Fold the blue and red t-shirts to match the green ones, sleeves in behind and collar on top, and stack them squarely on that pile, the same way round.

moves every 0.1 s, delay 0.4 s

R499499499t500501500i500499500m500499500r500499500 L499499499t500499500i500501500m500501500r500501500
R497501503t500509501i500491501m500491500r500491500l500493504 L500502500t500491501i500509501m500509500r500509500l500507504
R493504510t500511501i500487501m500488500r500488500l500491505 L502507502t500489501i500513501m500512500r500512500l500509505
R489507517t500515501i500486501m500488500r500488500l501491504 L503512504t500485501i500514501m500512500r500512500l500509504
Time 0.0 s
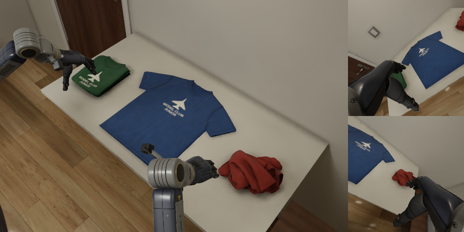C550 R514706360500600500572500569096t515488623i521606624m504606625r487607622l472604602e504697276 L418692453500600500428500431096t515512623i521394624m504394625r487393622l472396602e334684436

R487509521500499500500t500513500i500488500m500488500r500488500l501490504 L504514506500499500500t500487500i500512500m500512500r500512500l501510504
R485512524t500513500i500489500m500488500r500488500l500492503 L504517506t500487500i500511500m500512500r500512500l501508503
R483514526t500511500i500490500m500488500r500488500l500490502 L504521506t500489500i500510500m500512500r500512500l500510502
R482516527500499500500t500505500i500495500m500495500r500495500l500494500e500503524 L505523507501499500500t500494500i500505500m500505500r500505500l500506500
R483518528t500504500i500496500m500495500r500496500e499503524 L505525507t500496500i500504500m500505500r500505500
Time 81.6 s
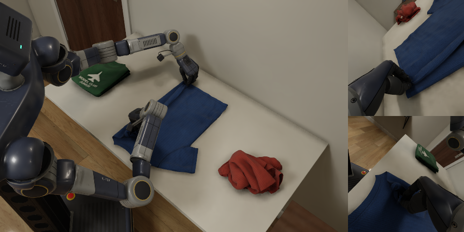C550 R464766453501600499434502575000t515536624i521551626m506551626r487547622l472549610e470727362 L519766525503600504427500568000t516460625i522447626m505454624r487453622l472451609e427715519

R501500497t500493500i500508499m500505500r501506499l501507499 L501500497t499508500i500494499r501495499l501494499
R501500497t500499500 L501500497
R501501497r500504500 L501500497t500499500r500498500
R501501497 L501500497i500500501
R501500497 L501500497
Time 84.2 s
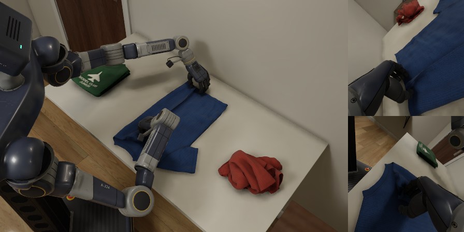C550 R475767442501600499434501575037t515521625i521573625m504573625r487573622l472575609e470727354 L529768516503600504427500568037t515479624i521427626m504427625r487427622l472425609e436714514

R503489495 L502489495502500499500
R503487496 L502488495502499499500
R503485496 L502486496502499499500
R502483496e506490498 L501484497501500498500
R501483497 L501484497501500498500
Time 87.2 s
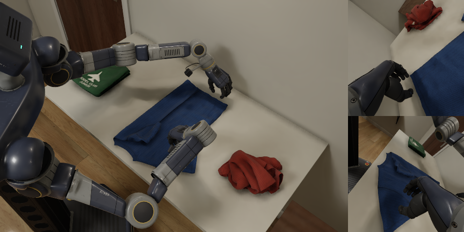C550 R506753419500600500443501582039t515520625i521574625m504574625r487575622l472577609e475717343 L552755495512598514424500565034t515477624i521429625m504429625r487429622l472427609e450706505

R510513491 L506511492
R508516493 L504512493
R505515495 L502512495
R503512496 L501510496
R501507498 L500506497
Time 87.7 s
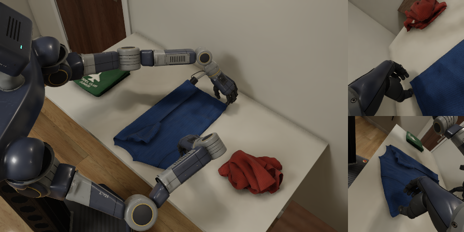C550 R514758412500600500448500585039t515520625i521574625m504574625r487575622l472577609e475717342 L558759489513598516424500565034t515477624i521429625m504429625r487429622l472427609e455706498

R500502499
L498499499500499500500
hold
hold
hold
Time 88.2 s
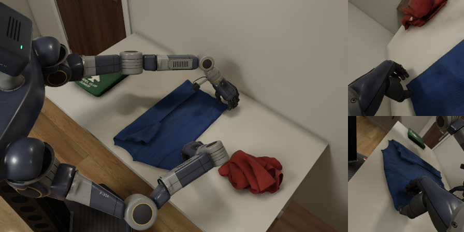C550 R517765411500600500448500585039t515520625i521574625m504574625r487575622l472577609e474719343 L559765487513598516424500565034t515477624i521429625m504429625r487429622l472427609e458707493

hold
L497498499
hold
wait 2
R499502500 L497502500
R498506500 L497505500
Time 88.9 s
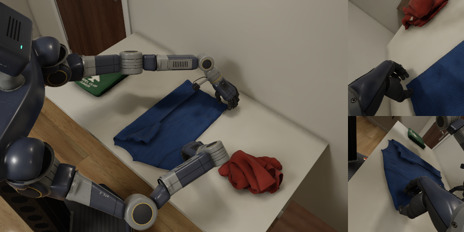C550 R517765411500600500448500585039t515520625i521574625m504574625r487575622l472577609e474719343 L559765487513598516424500565034t515477624i521429625m504429625r487429622l472427609e458708494

R498508501 L497507501
R499509501 L497508501
R499508501e501499502 L497507500
R498506501 L497505500
R499503500 L497502500
hold
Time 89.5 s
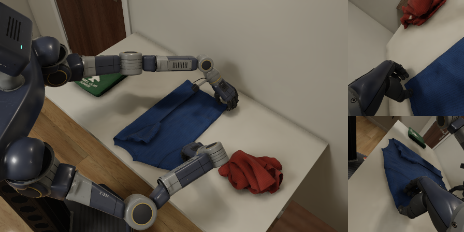C550 R517767411500600500448500585039t515520625i521574625m504574625r487575622l472577609e474720343 L559767488513598516424500565034t515477624i521429625m504429625r487429622l472427609e457709493

Rm500501500
hold
Rt500505499i500497500m500496500r500496500l500495500 Lt500495500i500504500m500504500r500504500l500504500
R498503500i500496500r500495500l500494500 L497502500m500505500r500505500l500505500
R498502501t500505500m500496500r500495500l500494500 L497502501t500495500i500504500r500505500l500505500
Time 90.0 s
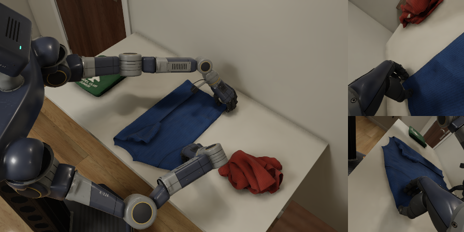C550 R517769411500600500448500585039t515520625i521574625m504574625r487575622l472577609e474719344 L558769488514598516424500565034t515477624i521429625m504429625r487429622l472427609e457710493

R498502501t500503500i500496500m500496500r500495500l500495500 L496502502t500495500i500505500m500505500r500505500l500505500
R498502501t500503500i500496500m500496500r500495500l500495500 L495502502t500495500m500505500r500505500l500505500e499498503
R497502502t500504500i500496500m500496500r500495500l500495500 L495502502t500495500i501505500m500505500r500505500l500505500
R497502502i500496500m500496500r500495500l500495500 L496502503t500495500i501506500m500505500r500505500l500506500
R498502501t500504500i500496500m500496500r500495500l500495500 L496503503t500495500i500506500m500505500r500505500l500506500
R498502501t500504500i500496500m500496500r500495500l500495500 L495503502t500495500i500507500m500505500r500505500l500506500
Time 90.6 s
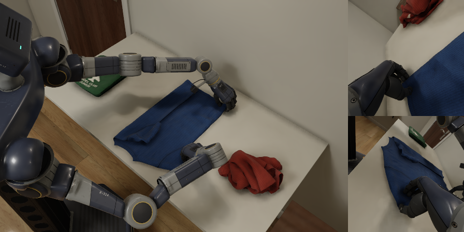C550 R516769412500600500448500585030t515524624i521570625m504568625r487568622l472569609e474720344 L558769488514598515424501565023t515471625i520432626m504435625r487435622l472433609e457710494

R498502502t500504500i500496500m500496500r500495500l501495500 L495503502t500495500i500508499m500505500r500505500l501506500
R497502502t500505500i500496500m500496500r500495500l501495500 L495503503t500495500i500508499m500505500r500505500l501506500
R497502501t500505500i500496500m500496500r500495500l500495500 L495503503t500494500i500508499m500505500r500505500l500506500
R498502501t500505500i500496500m500496500r500495500l500495500 L496503503t500494500i500506500m500505500r500505500l500506500
R498502502t500505500i500496500m500496500r500494500l500495500 L496503503t500493500i500507500m500506500r500505500
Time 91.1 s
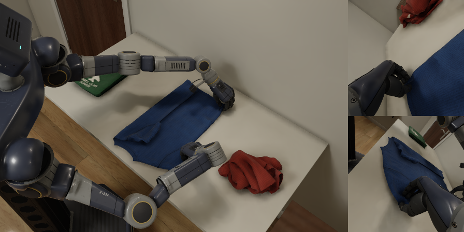C550 R516769413500600500448500585019t515529624i521564625m504562625r487560622l472561609e474720344 L557769489514598515424501565009t515464625i521438626m504443625r487443622l472442609e456710496

R498502502t500505500i500496500m500496500r500494500l500495500 L495503503t500492499i500508499m500506499r500505500
R498503502t500506500i500496501m500496501r500494500l500495500 L495504503t500493499i500510498m500506499
R497503501t500506499i500496500m500496500 L495503503t501480493i499514495m501508496
R498503501t500506500i500495500m500495500 Lt503467486i498520492m501511494
R499503500t500507500i500494500m500495500 Lt505456478i497525489m501514492
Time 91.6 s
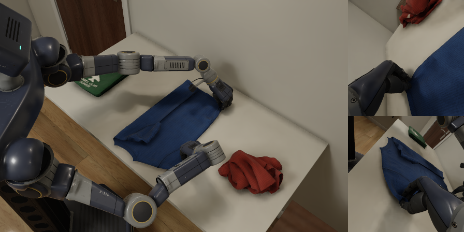C550 R515769415500600500448500585007t515535625i521557625m504556625r487552622l472553609e474720345 L556769490514598515424501565000t515461626i521444627m504448627r487451622l472451610e455710497

Rt500502499m500495500
Rt500506498i500496499m500499499
Rt502520493i499490496m500495497
Rt503534486i498485493m501492495
Rt505542479i498480490m501489494
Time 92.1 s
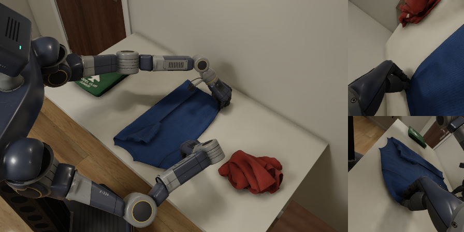C550 R515769415500600500448500585000t515537626i521553626m504551626r487547622l472549609e474720345 L555769491514598516424500565000t514461626i519446626m506448627r487453622l472451610e454711498

hold
hold
hold
R498499499 L498501500
R497495499 L498500500
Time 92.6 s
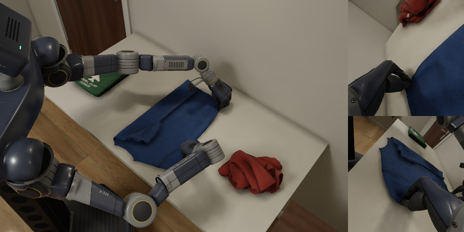C550 R515769415500600500448500585000t514538626i519552626m505551626r487547622l472549609e474720345 L555769491514598516424500565000t516461626i521447626m509448628r487453622l472451610e454711498

R498491500 L497499501
R498487501 L497497501
R496485502 L497496501
R496485502 L498494500t503463484i498520491m496513493
R495485502500499500500 L498494500t502472490i499516494m496510495
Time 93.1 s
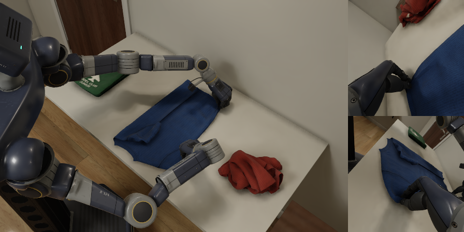C550 R514768415500600500448500585000t515539625i521552626m505551626r487547622l472549609e474720345 L555769491513598516424500565000t516461626i521447626m509448628r487453622l472451610e454711498

R495485503 L497494500t502475491i499514495
R494484504 L497494500
R493483505500499500500 L497494501
R491483506e504492501 L496493501
R489483508500499500500 L496493502
